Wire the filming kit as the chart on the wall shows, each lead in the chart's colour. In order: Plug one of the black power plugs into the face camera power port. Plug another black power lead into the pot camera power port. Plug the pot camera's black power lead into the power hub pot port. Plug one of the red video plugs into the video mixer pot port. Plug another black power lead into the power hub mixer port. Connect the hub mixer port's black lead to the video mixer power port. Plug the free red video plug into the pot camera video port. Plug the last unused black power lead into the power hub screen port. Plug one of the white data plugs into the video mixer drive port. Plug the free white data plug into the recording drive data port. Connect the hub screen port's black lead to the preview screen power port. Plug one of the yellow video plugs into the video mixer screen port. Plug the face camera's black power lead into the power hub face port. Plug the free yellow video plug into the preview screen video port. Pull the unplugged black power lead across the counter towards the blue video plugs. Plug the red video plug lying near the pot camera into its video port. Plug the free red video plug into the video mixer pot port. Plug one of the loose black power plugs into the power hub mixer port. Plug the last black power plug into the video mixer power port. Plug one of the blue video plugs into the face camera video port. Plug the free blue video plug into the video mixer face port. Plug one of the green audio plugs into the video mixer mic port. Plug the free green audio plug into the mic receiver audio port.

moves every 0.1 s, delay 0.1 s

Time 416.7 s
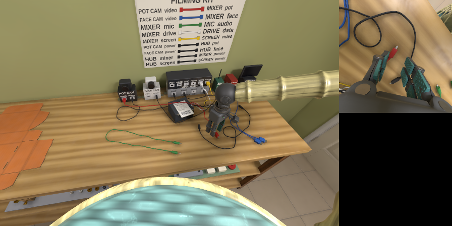C548 R556646354502600497419500441041e655540309 E503548

R509506507500521500500e505505496
R510509508500522500500e506508496
R509511506500518500500
R504512503500510500500
R500511501
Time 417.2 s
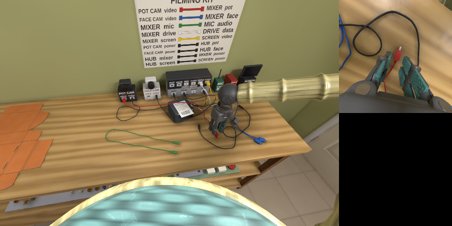C548 R561651357501600496405500470030e657543308 E503548

R499506500
hold
hold
hold
R499500500
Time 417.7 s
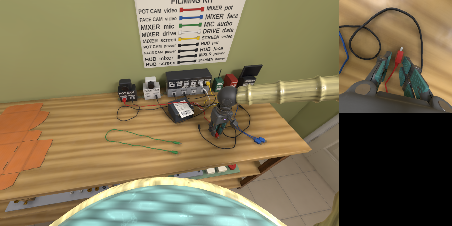C548 R561653357501600496404500470030e657544309 E503548

R499500500500501500470
hold
hold
hold
hold
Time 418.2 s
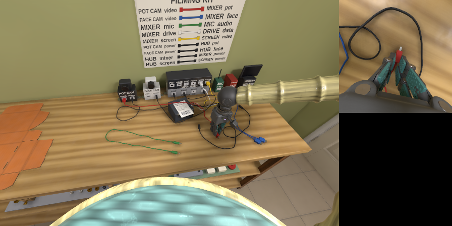C548 R561653357501600496404500471012e657544309 E503548

hold
R498487503
R497473506e499489496
R495463509e498485496
R492460511500502499500e495483499
R488460515500507499500e490481504
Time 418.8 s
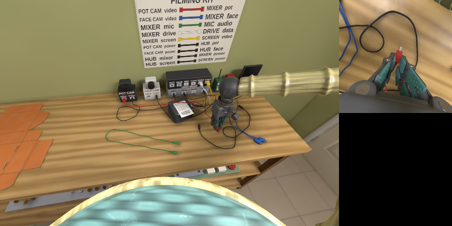C548 R559639361501600497404500472012e656538307 E503548

R484463518500512500500e485480508
R479466521500517500500e481480513
R476470522500521500500
R473473523500524500500
R470475523500525500500
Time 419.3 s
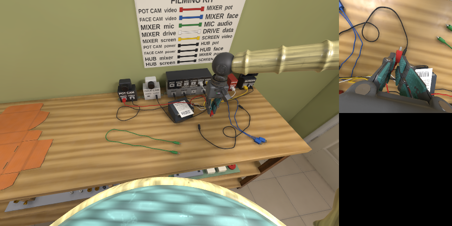C548 R547621372500600496400500506012e645526314 E503548

R466480520501525500500e470482520
R462483518501527500500e468484521
R459488516501528500500e465484522
R458492513501527500500e463484521
R457497510501525500500e463486520
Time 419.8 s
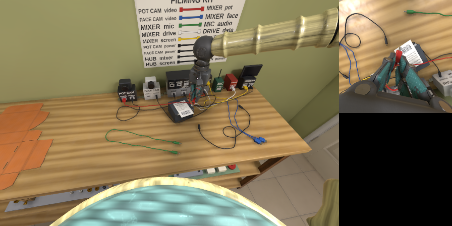C548 R527613382499600497416501554012e626517326 E503548

R456500507501524501500e462488519
R456506503500522501500e462490518
R457510500500520501500e462493518
R458514497501517500500e463495517
R460516495501515500500e463497516
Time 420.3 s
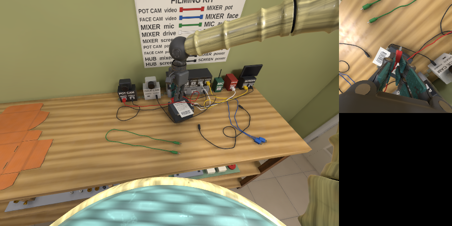C548 R503617383498600498444501583012e604512336 E503548

R461518495501514500500e463499515
R461520495500514501500
R466526495500512501500
R473532496500509501500
R483538497501506500500e477515515
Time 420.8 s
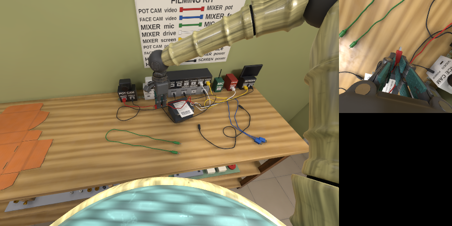C548 R484630380497600498465501593012e584513345 E503548

R492542498501503500500
R498542499
R500538500
R500529500e496516508
R500520499
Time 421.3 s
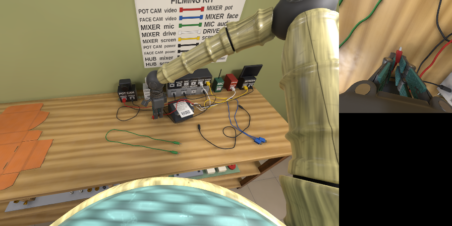C548 R482651380497600499467500594012e577523351 E503548

R501510500
hold
hold
hold
R499500499500500500540
R499500499500500500540
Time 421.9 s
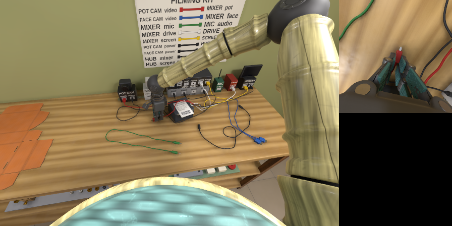C548 R482653380497600499467500594012e577524352 E503548

R500500500500500500539
R500499500
R500494500
R500488500
R500485500
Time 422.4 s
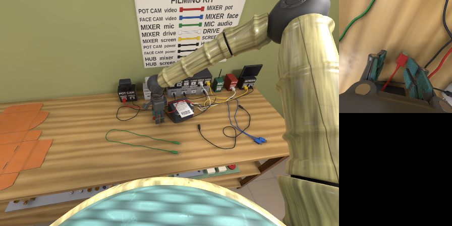C548 R482651380497600499467500594056e577523351 E503548

R499485500
R499491500
hold
hold
R500500500
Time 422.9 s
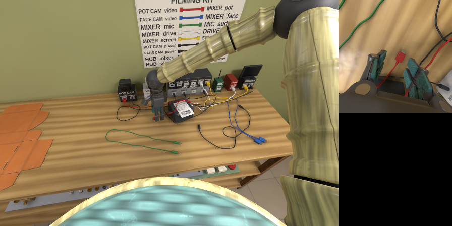C548 R482647380497600499467500594056e578520350 E503548

hold
hold
R501499500
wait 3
R502506503500515500488e499501501
R505511506500528500500
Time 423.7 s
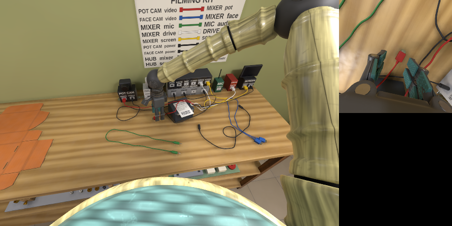C548 R482647380497600499470500595056e578520350 E503548

R504514505500520500500
R502513502500508500500
R501508500
hold
hold
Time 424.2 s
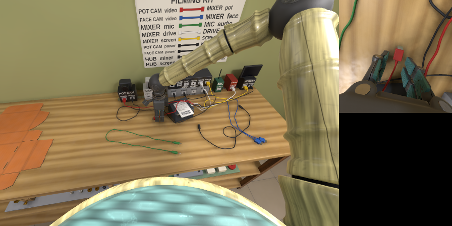C548 R484653382497600499495500600044e576521350 E503548

hold
R499499500500500500460
R499500500500500500460
R500500500500500500460
R500500500500500500477
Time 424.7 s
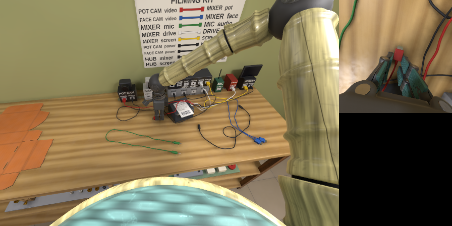C548 R483653382497600499495500600020e576521351 E503548

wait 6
R500503500
R500505500
R500508500
R500510500
R500511500
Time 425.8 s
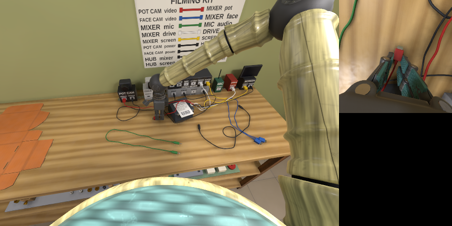C548 R483653382495600499494500600020e576522351 E503548

R500511500
R499511500500500498500
hold
hold
hold
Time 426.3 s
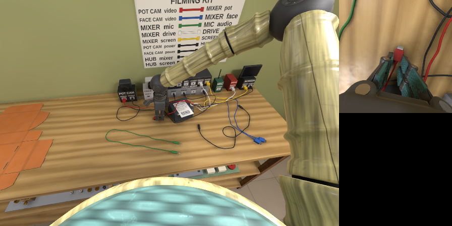C548 R483654382495600500494500600020e576522351 E503548

R499508499500500498509
R499507499
R498506500
hold
hold
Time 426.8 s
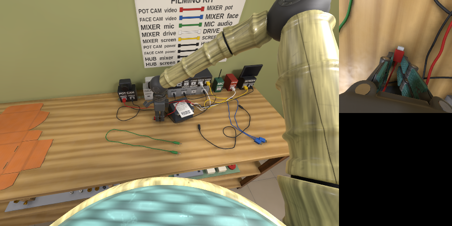C548 R484655382496600500494500600021e575522351 E503548

hold
R500501499500500500490
hold
hold
R500501500
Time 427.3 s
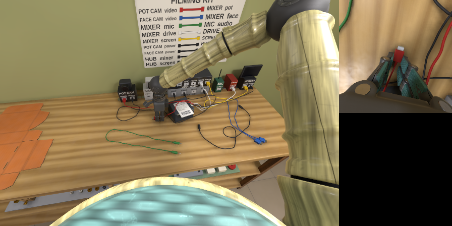C548 R483655382496600500494500600020e575522351 E503548

Re502503501
hold
hold
R502487500
R503472500
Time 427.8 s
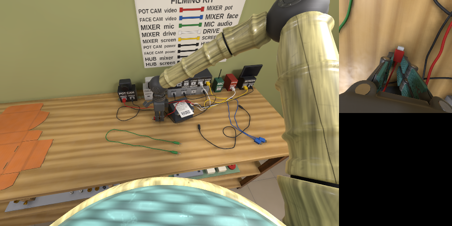C548 R484654382496600500494500600020e576522350 E503548

R503456501500502500500e514478486
R504448503500506500500e516476484
R510448510500517500500e515472481
R516455518499529500500e512472481
R523471525499541500500e506477484
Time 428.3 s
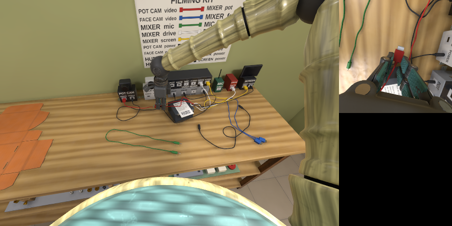C548 R489628386496600501519500598020e583507342 E503548

R528486531500550500500e500481488
R530497534500554500500e494485491
R530502534501553500500e489488494
R527508531501548499500e487493498
R523512529501541499500
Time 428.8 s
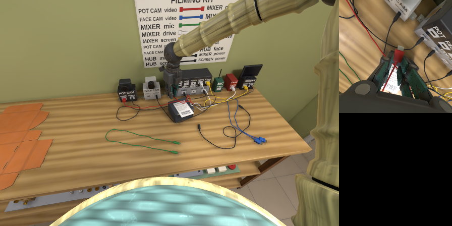C548 R504627404498600503591501541020e581500337 E503548

R513514524501526500500
R505512519501512500500
R501507510500504500500
hold
hold
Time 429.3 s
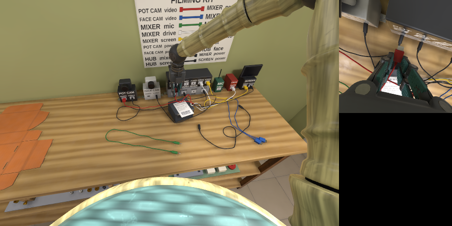C548 R508632412499600503599501516020e577503340 E503548

hold
hold
R496500505
R492500510
R491500511
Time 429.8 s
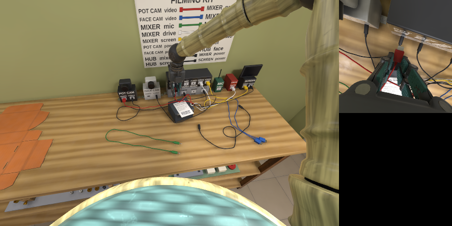C548 R506631414499600503599501516020e575504341 E503548

R493501510501500499500
R496500509
R498499507
R499499506
R499500504
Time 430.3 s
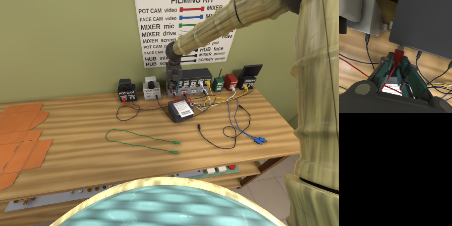C548 R504631419500600504599500516020e572506343 E503548

R499500504
R499499504
R499499505e503505503
R499499506e503505503
R499499508e500503502
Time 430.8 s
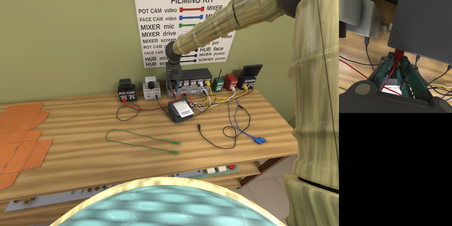C548 R504632420500600503599499516020e572508344 E503548

R499499508e498502501
R498499509e498502501
R499499508e498502502
R499499508e499502502
Re499500500
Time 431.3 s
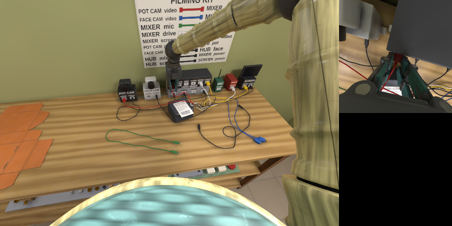C548 R503632422500600502599499516020e572510346 E503548

hold
hold
R500500504
R500500500
R500499499
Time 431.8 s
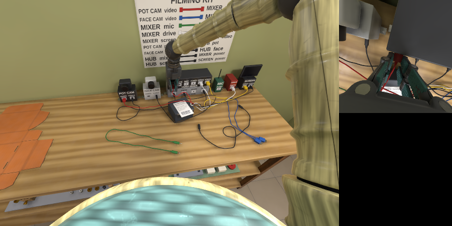C548 R503632421500600504599500516020e572508344 E503548

R500499498
hold
hold
R500499499
hold
hold
hold
R500499499
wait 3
R500499499500500500522
hold
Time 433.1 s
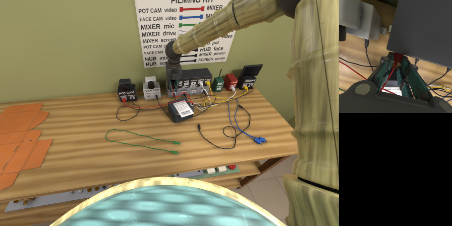C548 R503632421500600504599500516020e572508344 E503548

hold
R500500500
R500498500
R501487496
R503473493
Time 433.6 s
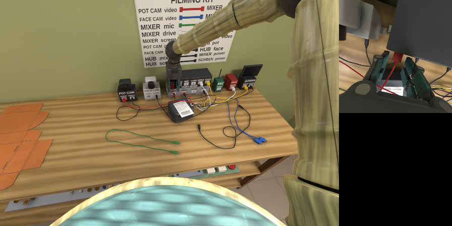C548 R504631421500600504599500516042e573506343 E503548

R506458494e513480485
R509450495
R515454488500501500500
R521464476500503500500
R526479462500504500500e528474469
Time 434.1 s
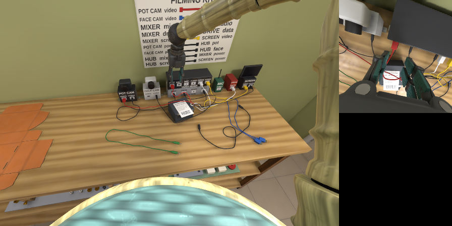C548 R509609415500600505599500515042e581492331 E503548

R529493452500505500500e531476467
R530500449501505500500e528476466
R530501450501505500500e526476465
R529502449500505500500e524479464
R529505449500505500500e521481465
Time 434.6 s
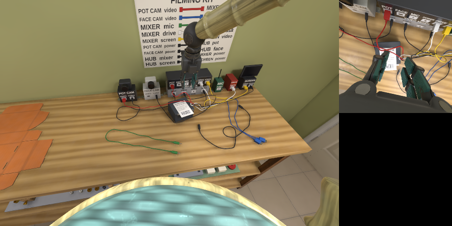C548 R525606390499600507600500506042e597479312 E503548

R529512450500506500500e518484469
R528520453500505500500e513487475
R525530458500504499500e505492485
R521537464500504499500e495495496
R514540475e486500509
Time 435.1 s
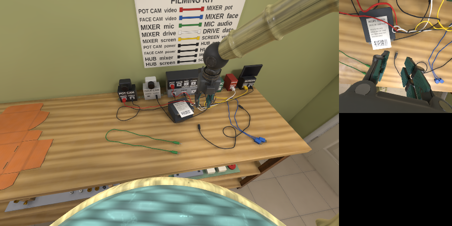C548 R540616365500600509600500497042e601473301 E503548

R508540486500502500500e480504518
R503534494e479506521
R501525498e483506518
R500512500e490504510
Re497501503
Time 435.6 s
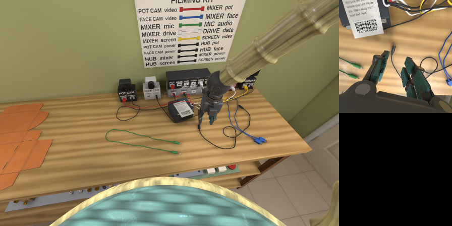C548 R543634359500600509600500495042e592476309 E503548

hold
hold
hold
hold
R499500500
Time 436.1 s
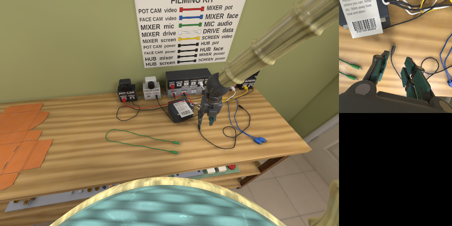C548 R543634360500600509600500495042e592476310 E503548

hold
hold
R499501500500500500491
R498509500
R496519500
R494527500e472509522
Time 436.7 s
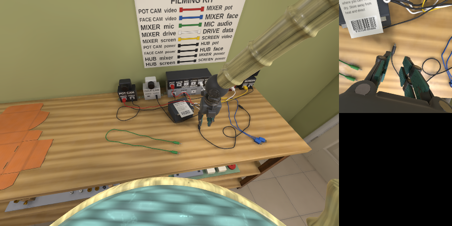C548 R542638360500600509600500495033e587477313 E503548

R493532499e465512525
R495531499e464512523
R497526499e467511520
R499519499e473508514
R500513500e480506509
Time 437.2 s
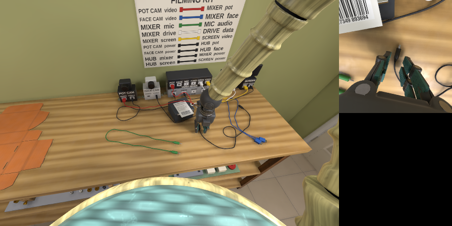C548 R540654359500600509600500495033e571483325 E503548

R500507500e490503504
Re496501501
hold
hold
R500500500500500499490
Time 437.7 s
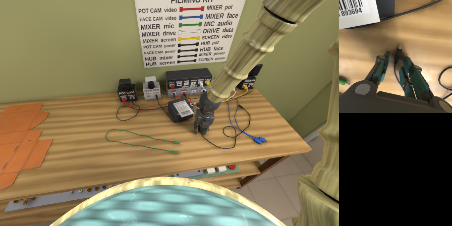C548 R540655359500600509600500495033e569483326 E503548

R500500500500500500490
R500500500500500500467
hold
R500500500
hold
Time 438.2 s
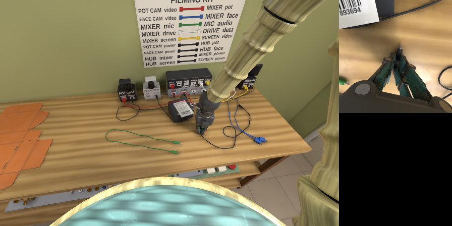C548 R540655359501600509600500495012e568484326 E503548

hold
hold
R500488500e515494492
R501476502e532489483
R505470509e546492481
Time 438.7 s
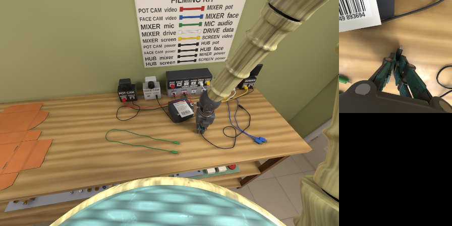C548 R541650360501600509600500495012e575481322 E503548

R509471517e550498483
R510473524e547502486
R510475527500500500500e538504488
R509475527500500499500e528503491
R509476527500500498500e518502493
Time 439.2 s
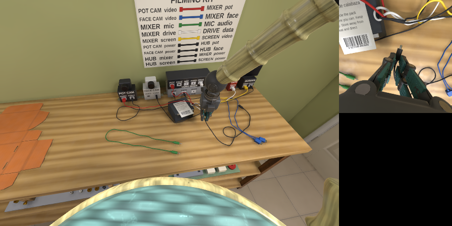C548 R546635372501600509600500495012e597482315 E503548

R508477529500499496500e507500497
R506479530500498494500e497500501
R499483533501497493500e488501508
R493489534501496493500
R489494535501495494500
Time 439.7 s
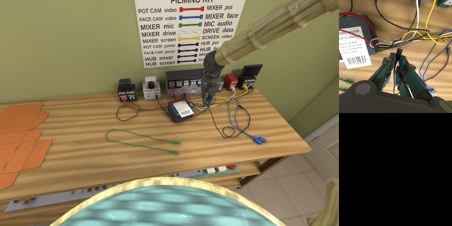C548 R547625390510599509599490499012e595483317 E503548

R486498535501494494500
R486499536502494494500e473510520
R485500536502494494500e474511520
R485500535502494494500e473511519
R486501534502494493500e473512518
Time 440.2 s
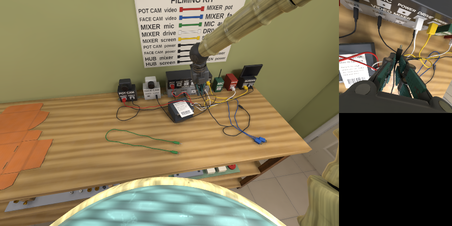C548 R539625409520597512597479510012e581489328 E503548

R491509531502495493500
R497519525502496494500
R505528516502497494500
R511533508502499494500
R512534503e489517514
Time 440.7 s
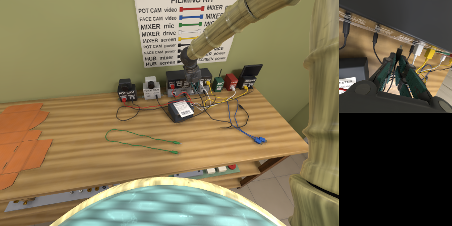C548 R539636420531594516593467515012e568498338 E503548

R511532502501500499500e498517513
R510527501e499514510
R508519500e499509506
R503508499e500504503
Re500501501
